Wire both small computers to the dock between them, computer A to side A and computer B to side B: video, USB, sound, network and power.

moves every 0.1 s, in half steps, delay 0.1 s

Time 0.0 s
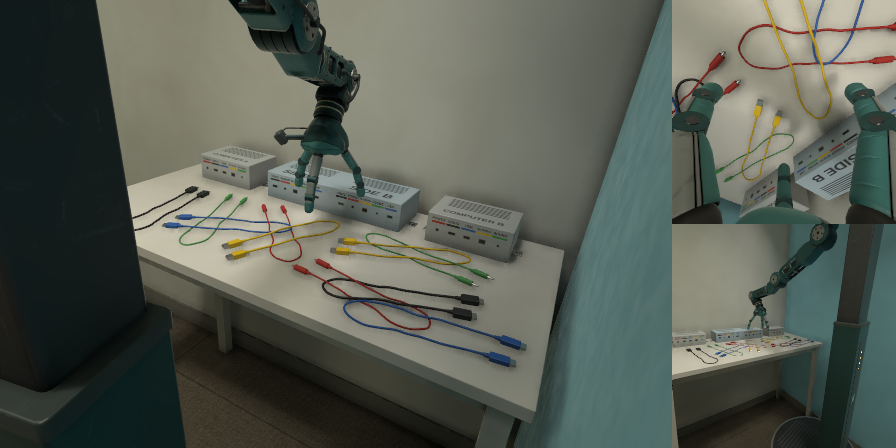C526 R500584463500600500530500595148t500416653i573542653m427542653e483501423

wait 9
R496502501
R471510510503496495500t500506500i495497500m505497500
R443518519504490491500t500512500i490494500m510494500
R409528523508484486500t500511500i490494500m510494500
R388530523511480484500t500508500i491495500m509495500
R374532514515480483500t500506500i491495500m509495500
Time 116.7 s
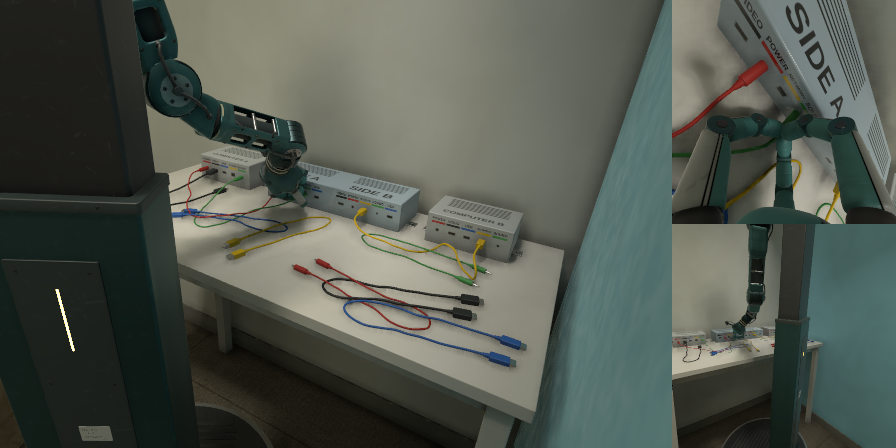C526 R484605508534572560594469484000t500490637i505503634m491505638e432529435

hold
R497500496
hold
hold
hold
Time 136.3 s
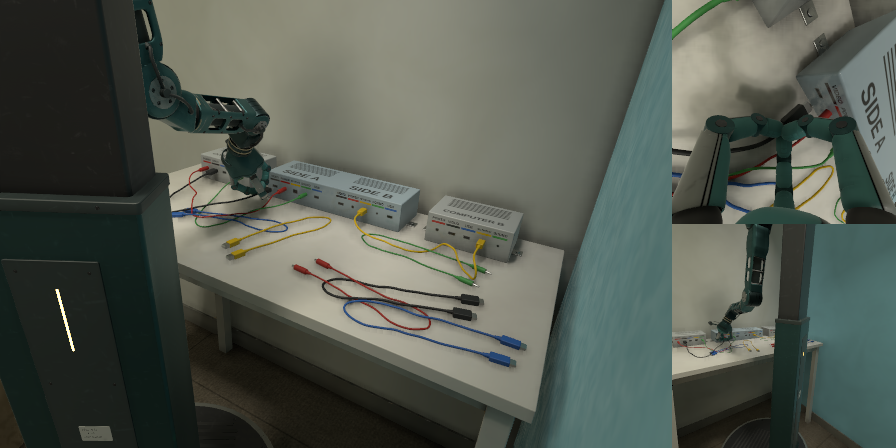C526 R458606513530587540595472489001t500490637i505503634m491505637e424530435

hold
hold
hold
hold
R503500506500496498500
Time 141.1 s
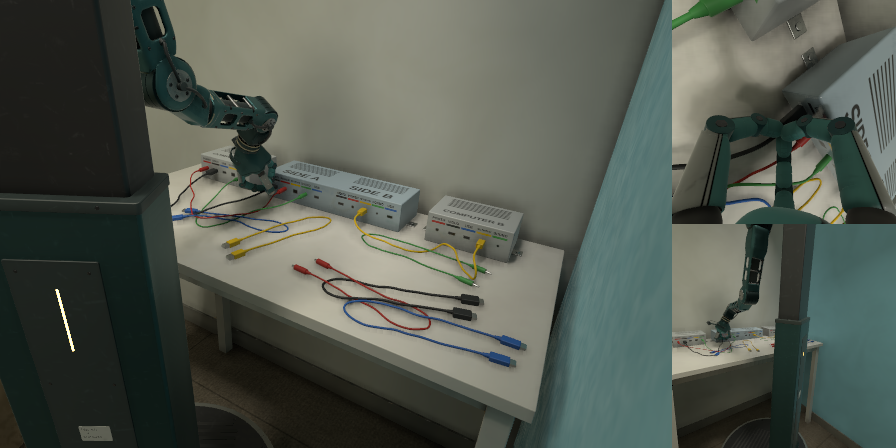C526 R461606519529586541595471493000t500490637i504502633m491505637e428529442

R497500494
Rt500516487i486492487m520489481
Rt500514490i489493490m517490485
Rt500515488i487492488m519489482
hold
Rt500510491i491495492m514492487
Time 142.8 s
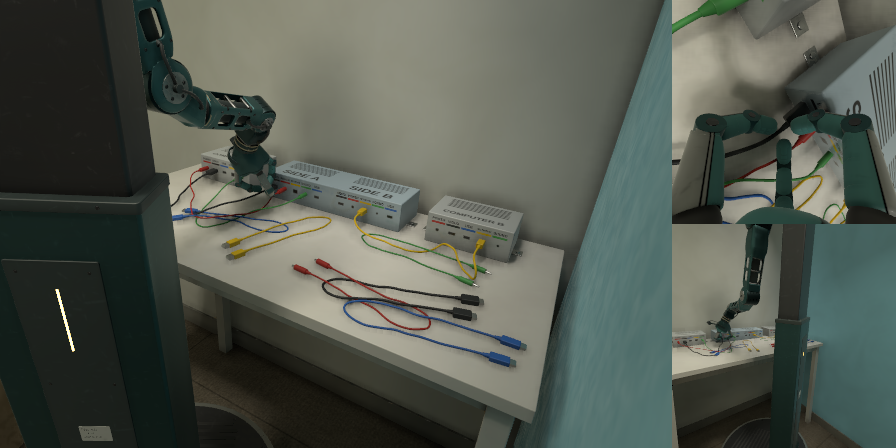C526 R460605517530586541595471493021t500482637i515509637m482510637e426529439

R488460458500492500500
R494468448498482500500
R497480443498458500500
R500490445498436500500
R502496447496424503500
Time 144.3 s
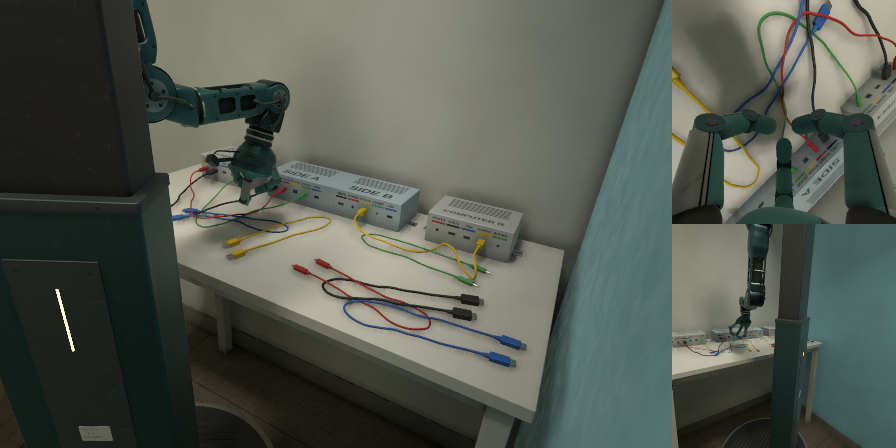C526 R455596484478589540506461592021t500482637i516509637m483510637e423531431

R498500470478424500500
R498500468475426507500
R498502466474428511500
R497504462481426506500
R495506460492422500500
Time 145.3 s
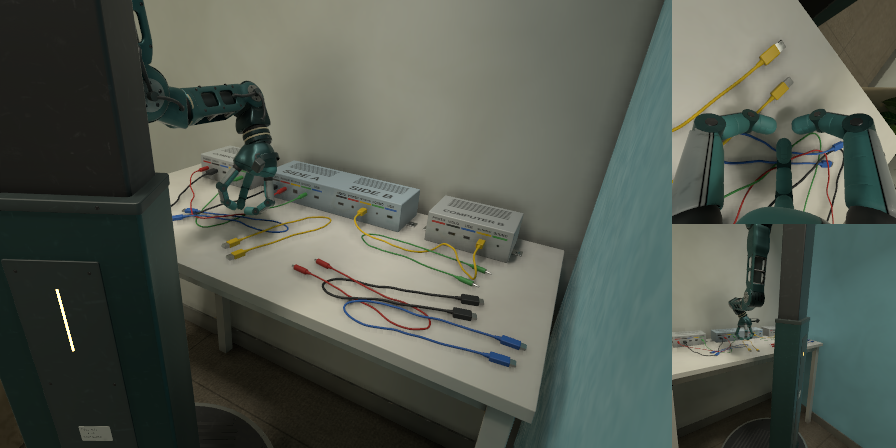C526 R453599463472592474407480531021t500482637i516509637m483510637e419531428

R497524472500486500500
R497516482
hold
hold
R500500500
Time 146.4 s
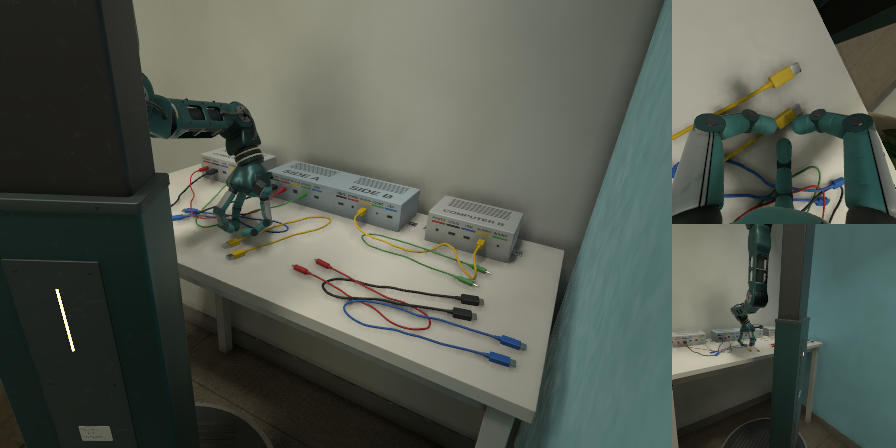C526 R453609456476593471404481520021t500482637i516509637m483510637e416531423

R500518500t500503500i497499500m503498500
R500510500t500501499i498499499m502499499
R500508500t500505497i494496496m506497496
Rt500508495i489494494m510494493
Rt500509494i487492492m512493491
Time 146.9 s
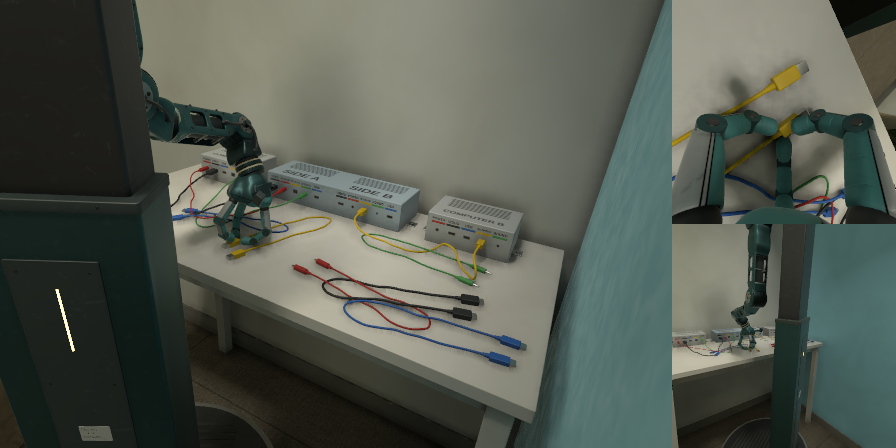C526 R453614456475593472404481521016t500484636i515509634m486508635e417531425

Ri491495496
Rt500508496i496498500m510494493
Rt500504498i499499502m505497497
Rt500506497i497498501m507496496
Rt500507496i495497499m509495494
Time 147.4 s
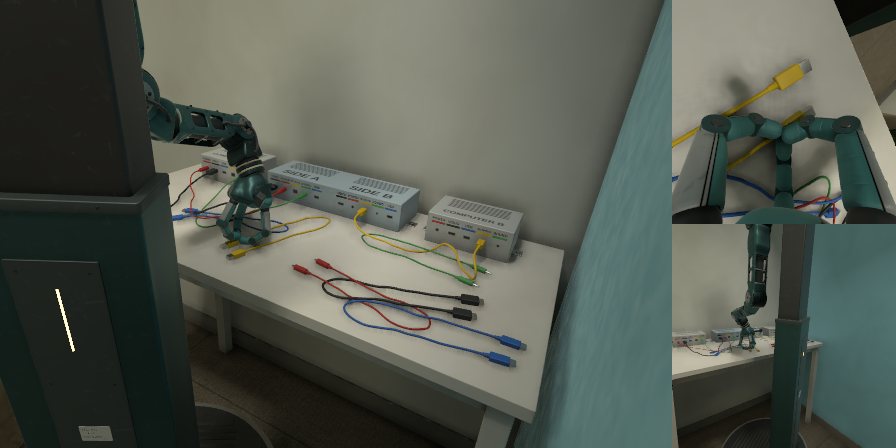C526 R453614456476593472404481521003t500488634i506503629m490506633e418531425

R500498500t500508495i494497498m510494493
R498492498t500509495i494496498m511494493
R498482498
R500468498t500507496i497498499m508496495
R500456500i496498498m508495494
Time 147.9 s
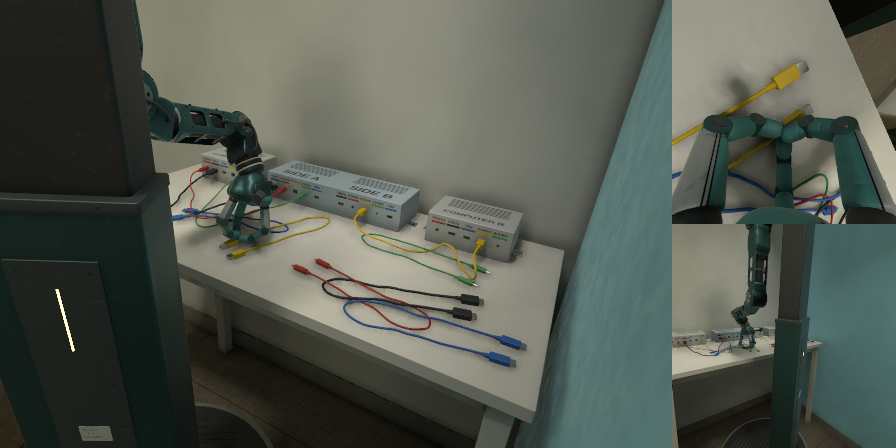C526 R453612456475593472404481521001t500490635i505503631m491505635e417531424

R500458500t500507496
R500466500
R500482500i495497498m509495494
hold
hold
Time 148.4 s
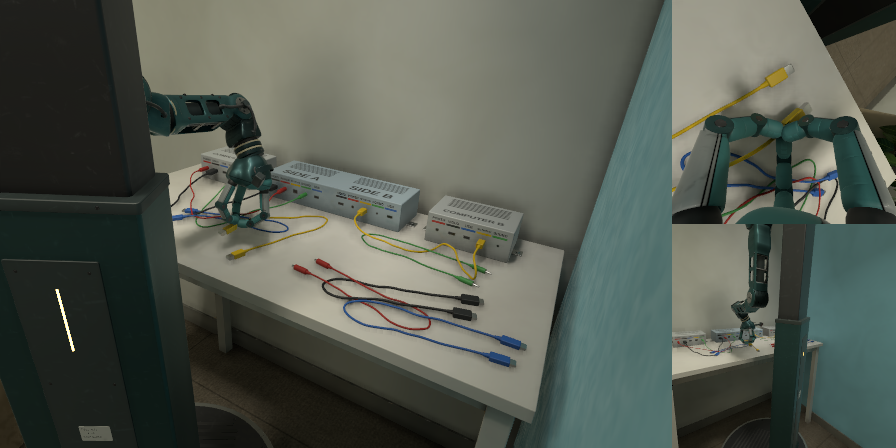C526 R453603456476593472404481521001t500490636i505503632m491505636e415531422

Rt500508495
R501496504500502500500m510495493
R507480517500508500500i494497497
R512466532500520500500
R518468543498542502500m510494492
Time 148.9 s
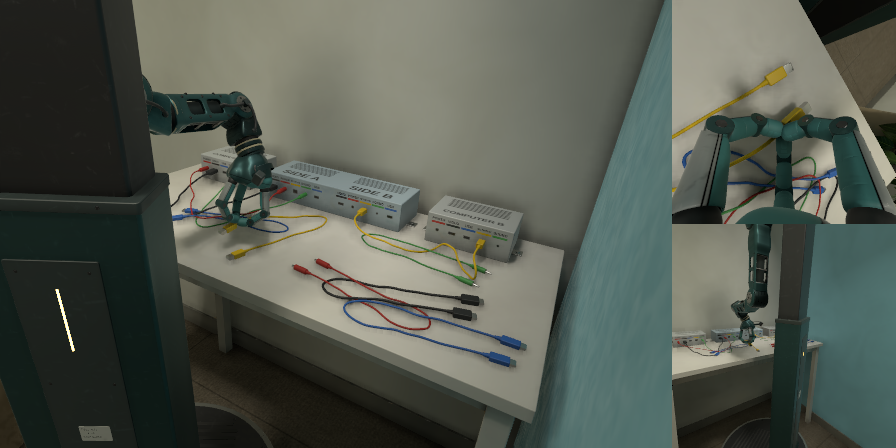C526 R453602457475593472405481523001t500490637i505503633m491505637e416531423

R519478547498564502500
R519486545499576504500
R518492541499578504500
R515496538501576504500
R515498536504574501500
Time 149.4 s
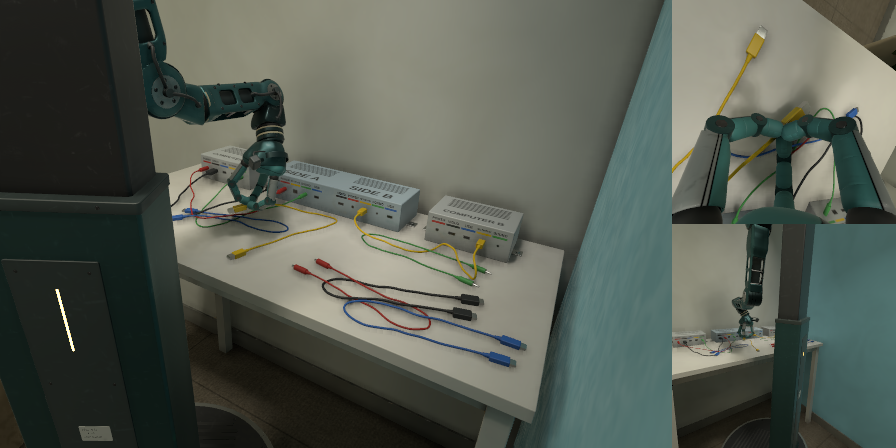C526 R458597469462592489431479569001t500490637i505503634m491505637e427530436

R512498532514572497500
R510500531521572492500
R510502529523574494500
R510502529520574498500
R510502529515576503500
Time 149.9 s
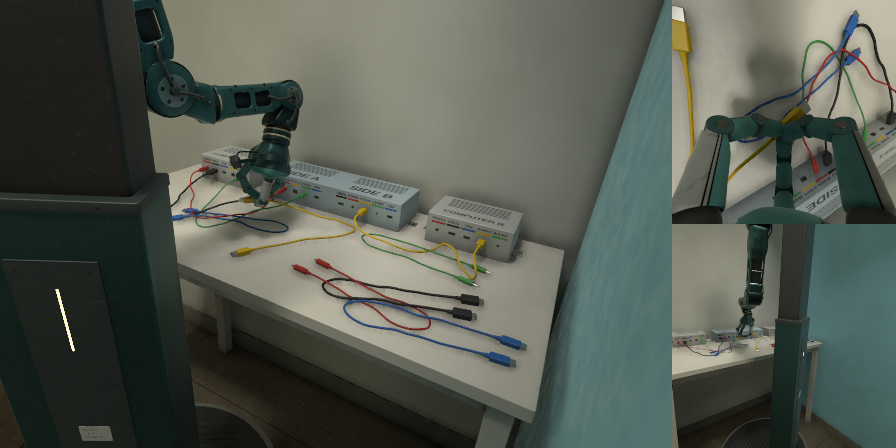C526 R461596479469591525486469594001t500490637i505503634m491505637e429530436

R510502529510576508500
R512504530505576515500
R512504530501574518500
R512504532496572521500
R511506535492572524500
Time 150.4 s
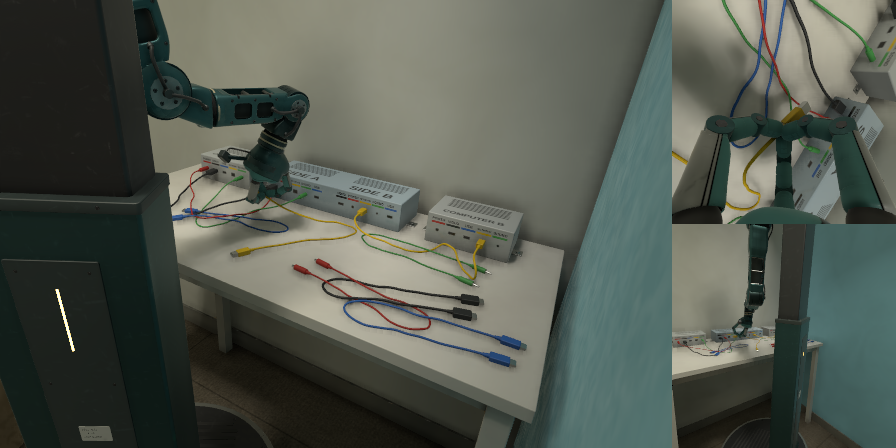C526 R464597487487587547549464579001t500490637i505503634m491505637e429530434

R511508537497574517500
R511512537503576507500t500509494i493496495m511494491
R511520535504578501500t500510493i492495494m512493490
R512526532504576499500t500511492i491495493m513492489
R512528530504568497500i490494492m514492488
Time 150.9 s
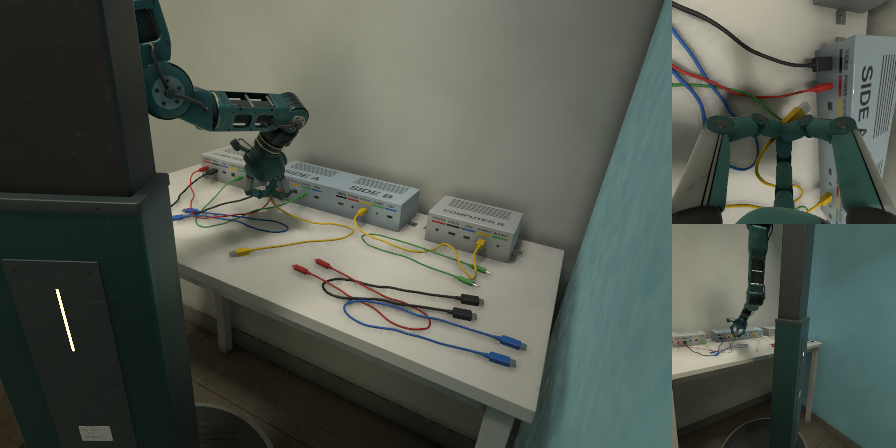C526 R468600497509587549591473530001t500490637i505503634m491505637e429530433

R514526530504556497500
R516520532504534497500
R518512531502514498500t500512492
R512504520t500510493i492495494m512493490
Rt500509494i494496496m510494492
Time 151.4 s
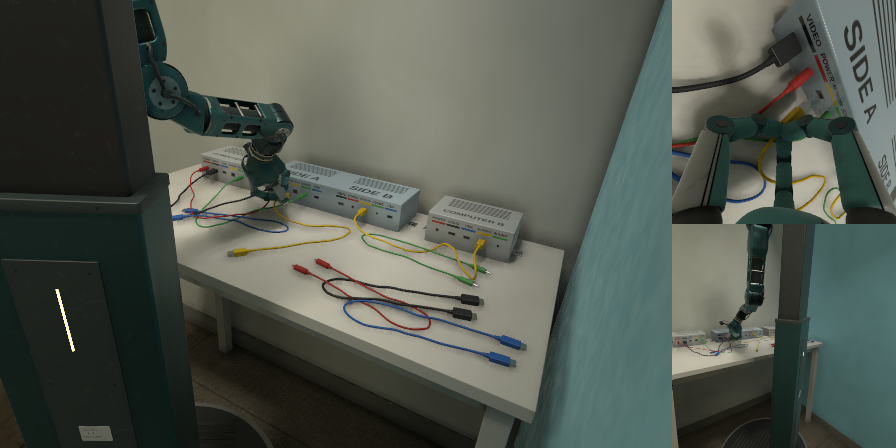C526 R472606504529585543596472491000t500490637i505503634m491505637e427530434

hold
hold
hold
R503500506502504500500i493496495
R508500511504508499500
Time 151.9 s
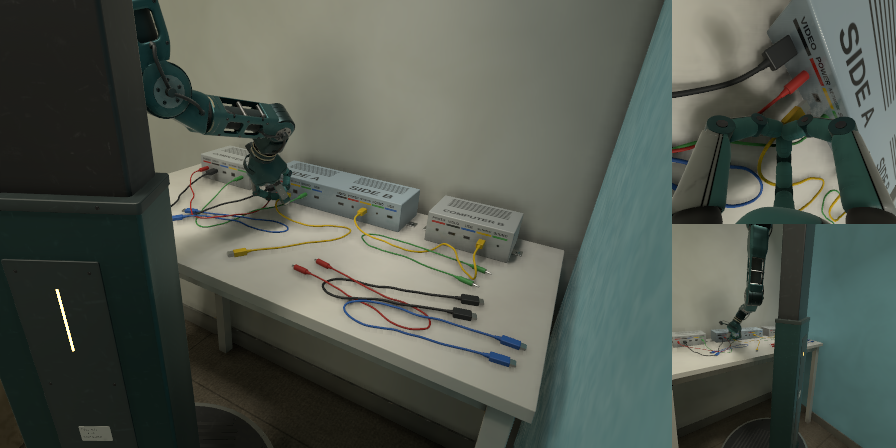C526 R473606505529585543595471491000t500490637i505503634m491505637e428530435

R509500515504508499500
R507500513504504497500
R504500509
R503500507
R506500509
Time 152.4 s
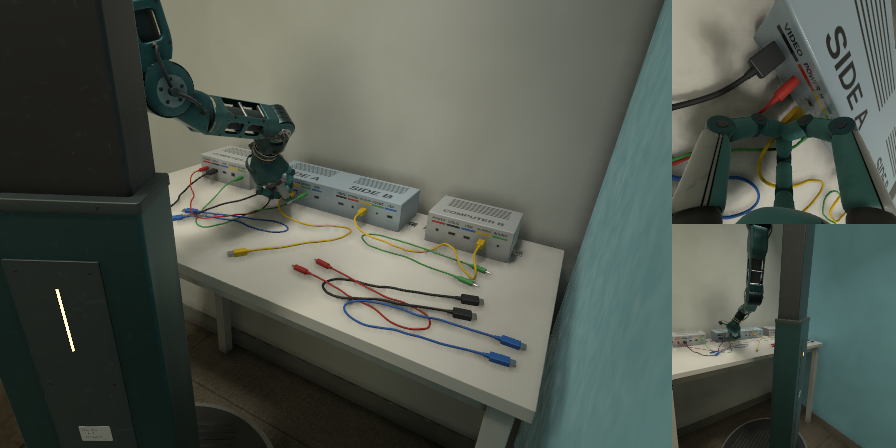C526 R474606508533584544595471486000t500490637i505503634m491505637e429530436

R506500511
R506498509
R505498507t500510493i492496494m512493490
Rt500511492i491495493m513492489
Rt500512491i490494491m515492487
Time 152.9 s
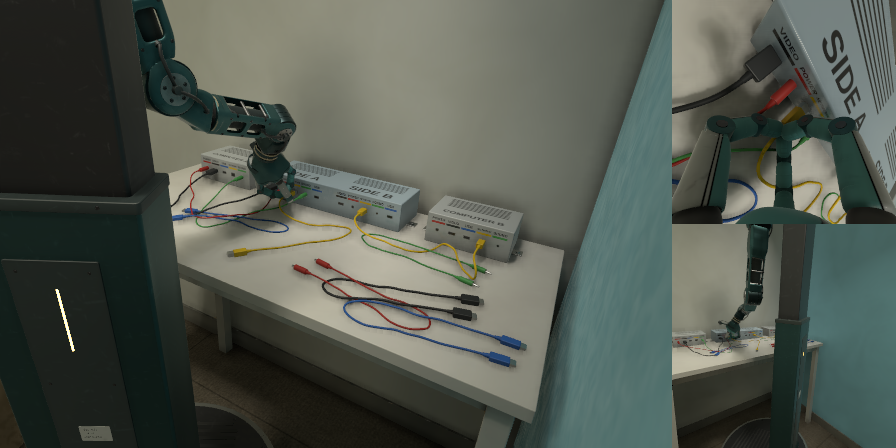C526 R475606509532584544595471486000t500490637i505503634m491505637e430529437

Rt500514489i488493489m517490485
R508498513t500516487i484491485m520488481
R514498518t500517486m521488480
R517496523
R517496525
R520494529i484491485
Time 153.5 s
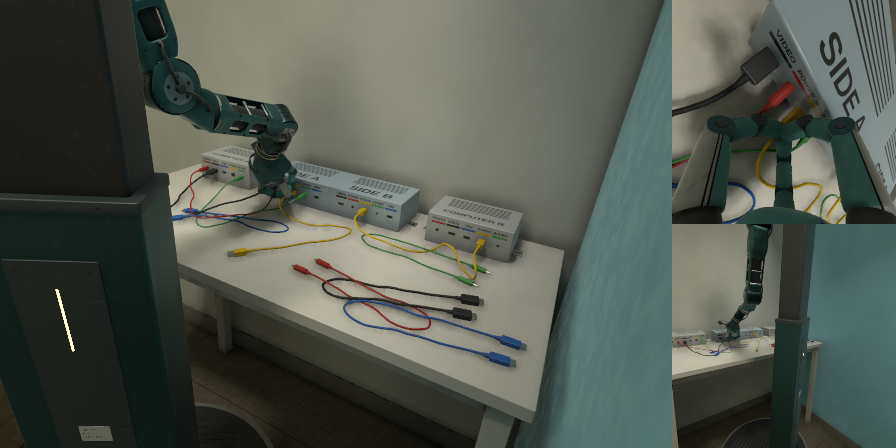C526 R476606510532584543595471486000t500490637i504503634m491505637e431529439

R524494532
R524496532
R517498525
R511498514
R503500504
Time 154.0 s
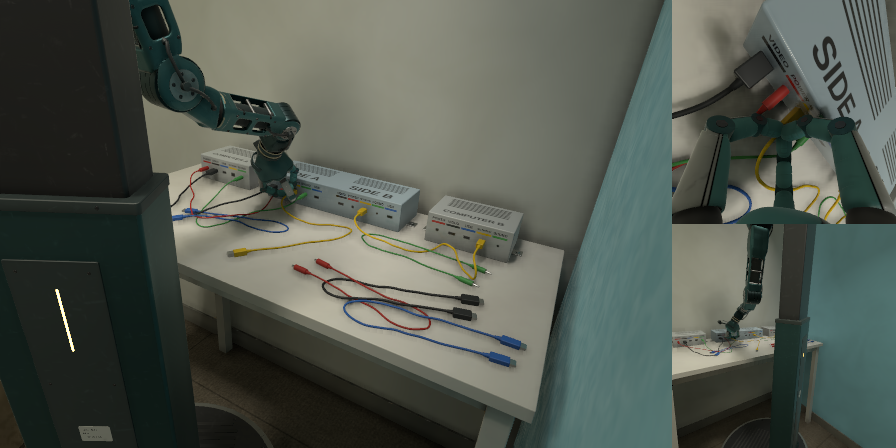C526 R476606511531585543595472487000t500490637i504502634m491505637e433528441

R500500498
R497500494
R497502494m521488479
Rt500514489i487493489m518490484
Rt500515489i487492488
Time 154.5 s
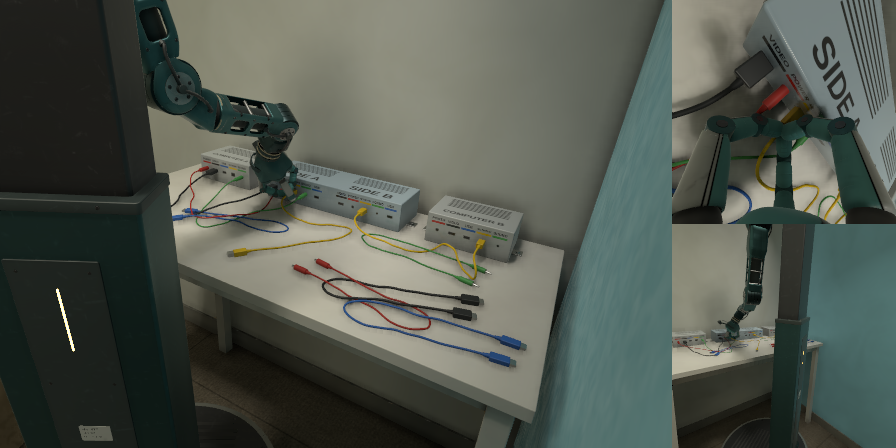C526 R476605511533584544595470486000t500490637i505503634m491505637e431529439

Rt500516487i485491486m520489481
R500500500500500500500t500518486i483490484m521488479
hold
hold
Rt500518485i483490483
Rm522488478
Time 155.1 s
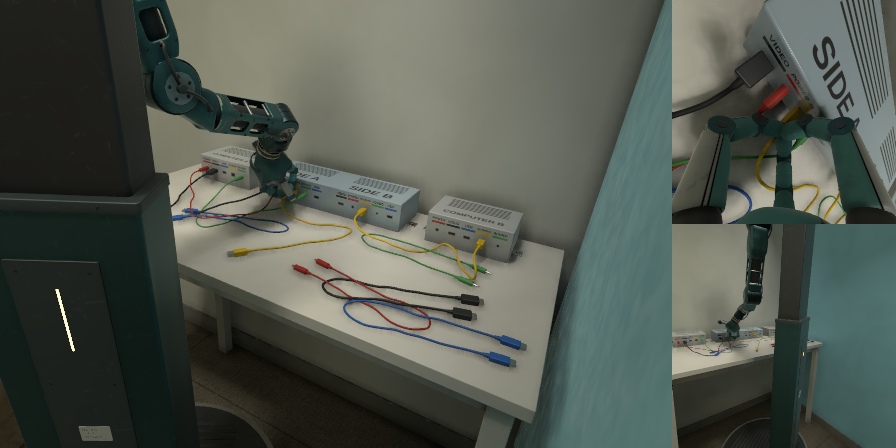C526 R476605511533583544595470486000t500490638i505503635m491505638e431529439

Rt500514488i487493487m517490483
Rt500503494i498499496m506496492
Rt500494499i508505501m496502498
Rt500492499i510506502m493504499
Rt500492501m493504500
Rt500493501i506504502m493504501
Rt500495501i505503502
Rt500496501i505503502
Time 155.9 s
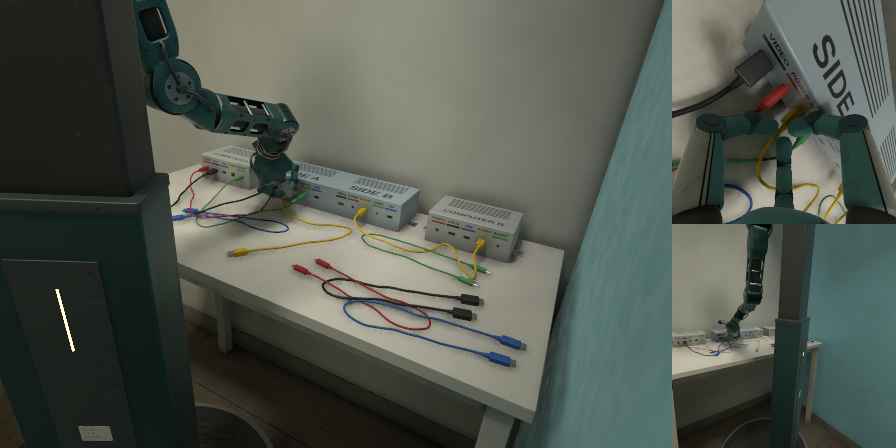C526 R476605511533583544595470486016t500483636i513507635m485509636e431529439

R497498494m498501501
R491494485t500496501i506503502m498501501
R485480476498500502500t500497501i505503502
R482464471t500499501i501500500m501500500
R484460460500494500500t500502500i498499499m502499500
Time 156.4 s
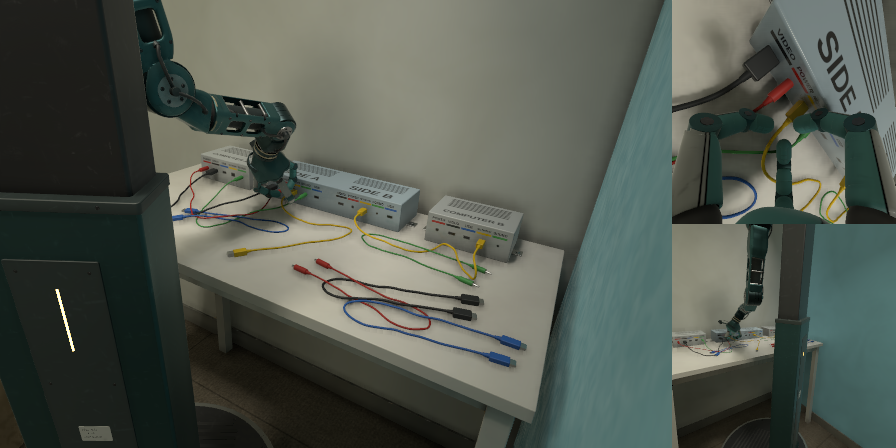C526 R475604508532584544595471486026t500478637i519511637m482511637e428530436

R484468450500486500500t500503500
R487480443498464500500
R490488445496440501500
R492496449494426501500
R493498452494422501500
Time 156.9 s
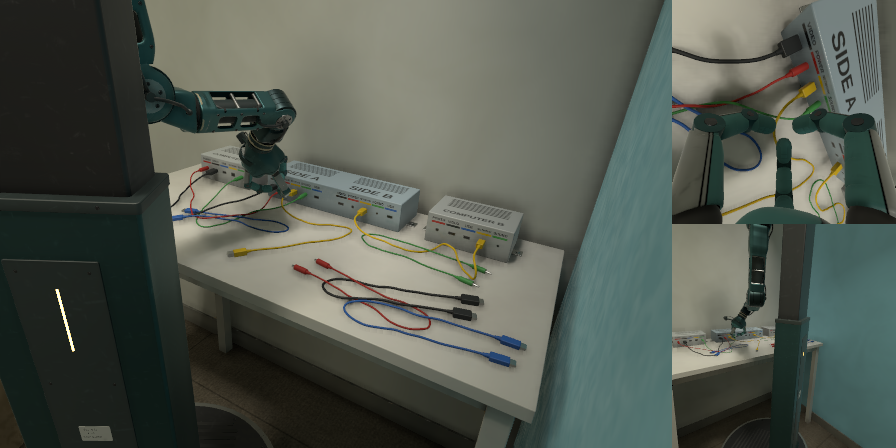C526 R470596496520584550595471510022t500481637i517510637m483510637e424531429

R492500457497424493500
R490500457501426484500
R488502459502426477500
R491500463499426476500
R492500467496424478500
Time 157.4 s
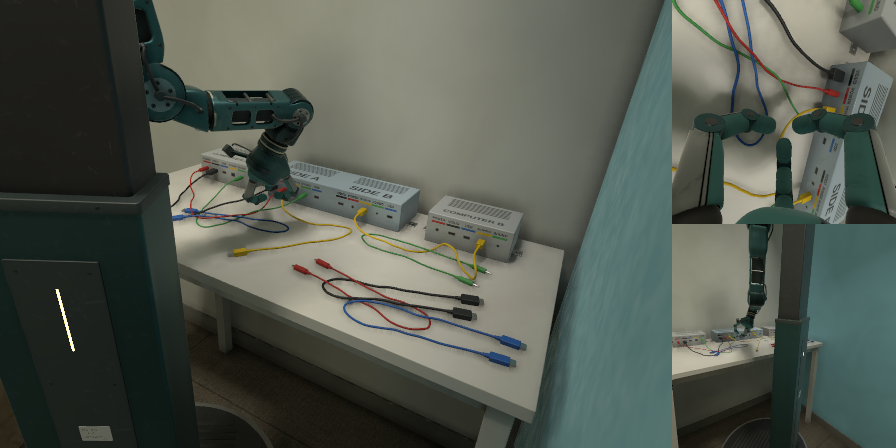C526 R467596484494585553566464566022t500481637i517510637m483510637e427530431

R494500471493424483500
R494502471488424488500
R492500471484424493500
R492500469482426499500
R492500469479426506500
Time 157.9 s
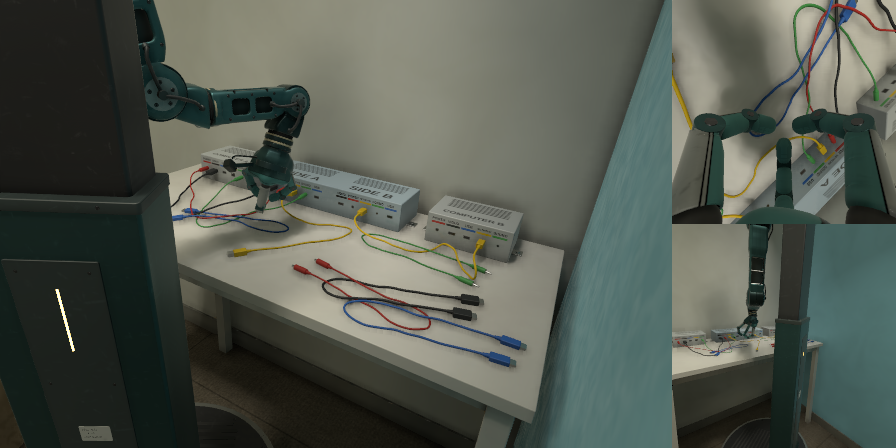C526 R465596475472591532498466594022t500481637i517510637m483510637e429530433

R492502469477426508500
R490502467479426508500
R489502463487426505500
R486500460496424499500
R484500456501422496500
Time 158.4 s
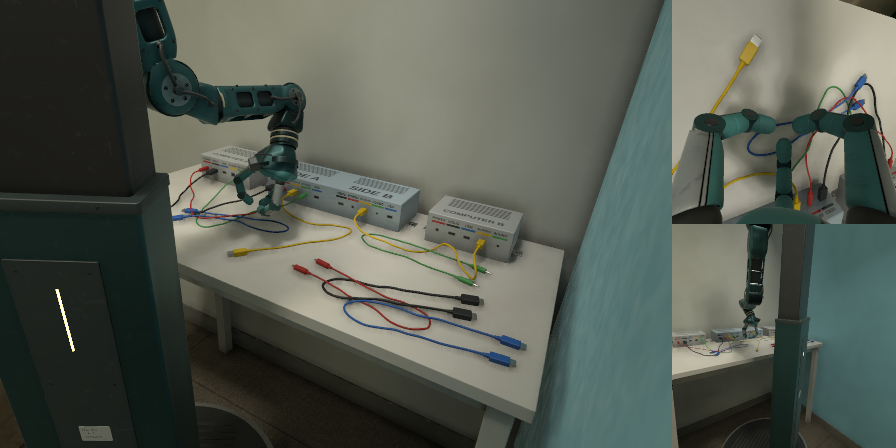C526 R462597466458591496446478581022t500481637i517510637m483510637e430529437

R483500454501422494500
R483502454501430496500
R486502456501442496500
R488502459502462498500
R489502463502482500500
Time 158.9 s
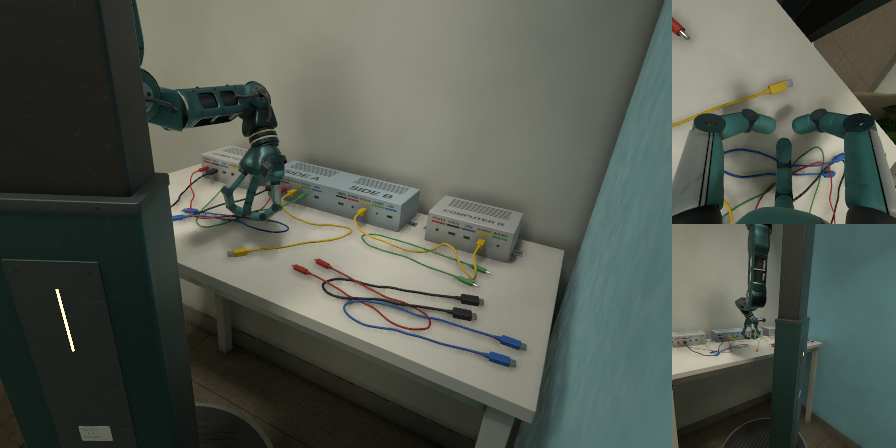C526 R459597454472592474407481532022t500481637i517510636m483510637e417531424

R493502475
R496500489
hold
hold
hold
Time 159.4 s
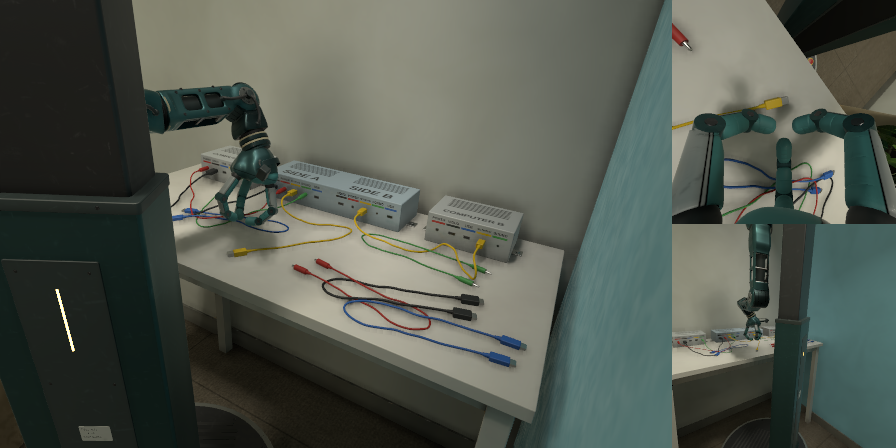C526 R457597448474593472405481524022t500481637i517510636m483510637e413531419

hold
R505500495500514500500
R508506490500530500500
R510532488500536500500
R508560488498536500500
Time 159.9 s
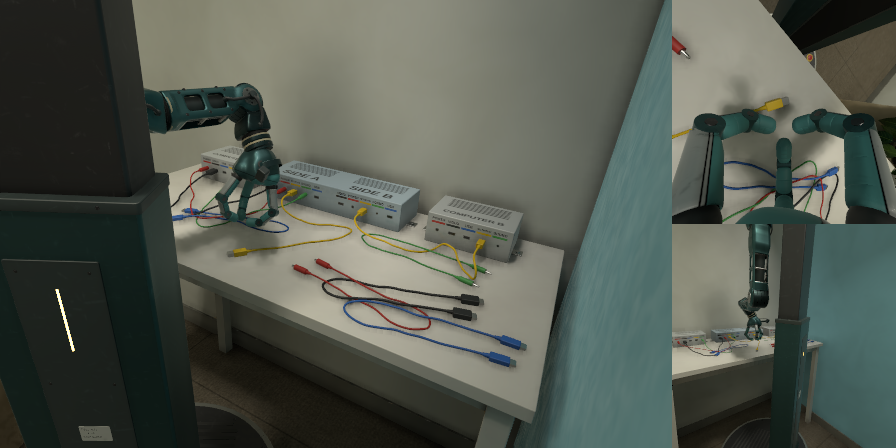C526 R458598448472593475408481534022t500481637i517510637m483510637e413531420

R508570488498534498500
R508562490500530498500
R505542493500520498500
R502526498500508500500t500502500i498499500m503498500
R500514500t500501499i498499499m502499499
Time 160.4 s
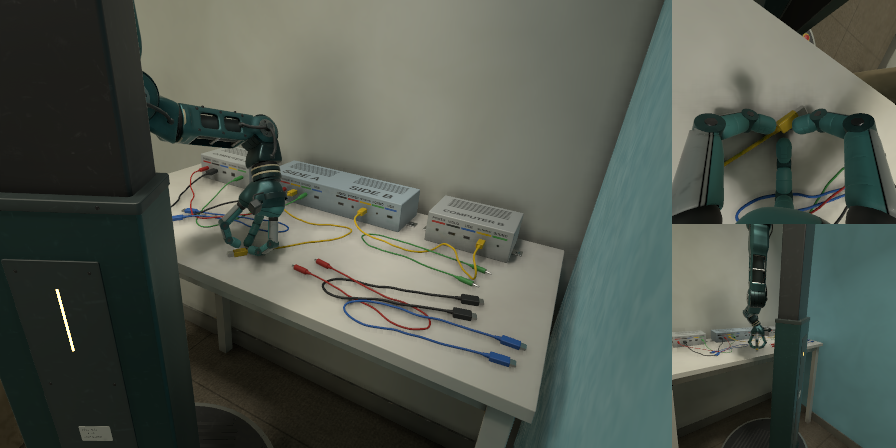C526 R459612445466592483420481558022t500481637i517510636m483510637e418531425

R500508500t500504497i494497496m506496496
R500508500t500508495i489494494m510494493
Rt500509494i487492492m512493491
Ri490494495
Rt500507496i495497500m510494493
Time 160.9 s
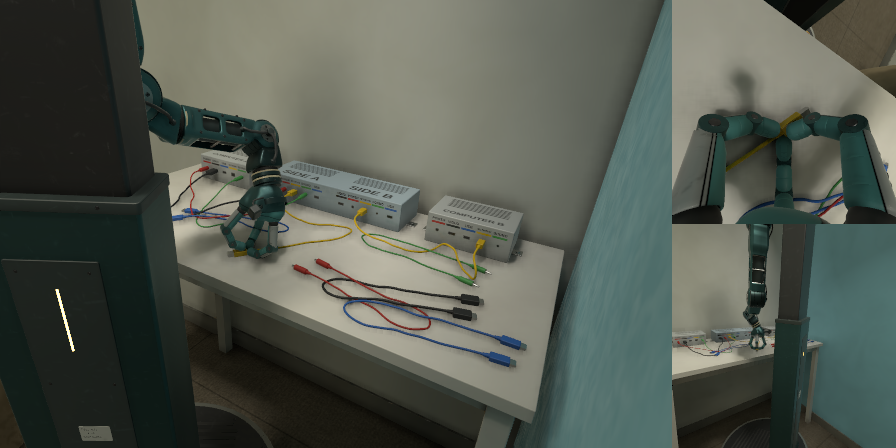C526 R460614445466593483421481558007t500486634i508505630m489506634e419531426

Rt500507497i495497500m509495494
R498500498
R498500498t500508496i494497499m510494493
R498498498
R498492498t500508495i494496498m511493492
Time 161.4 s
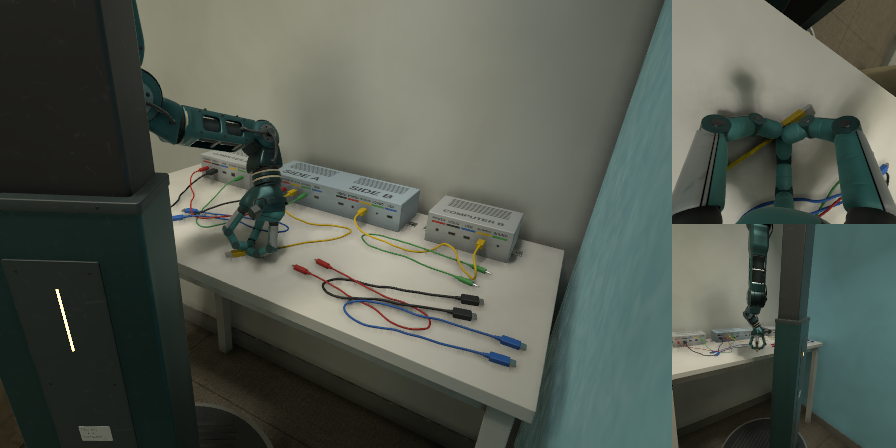C526 R460614445466593483421481558002t500488635i505503630m491505634e419531426

R498484498t500509494i493496497
R498468500
R500456500i492496496m513493491
R500456500t500509494i492496495
R500466500
